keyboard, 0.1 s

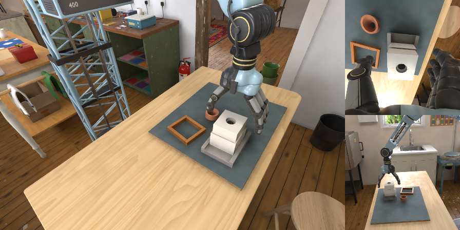R 185 407 463, 2 100 -1, 82 -2 -57, 151, tips 0 -89 176, 30 86 179, 0 86 178, -30 86 178. Base. Camera 550, -4 65 76, 100 6 0

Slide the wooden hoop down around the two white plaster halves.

> a12 r16 w4 q6 x1 thumb 0 4 2 index 0 -1 1 middle 0 -1 1 ring 0 -1 1
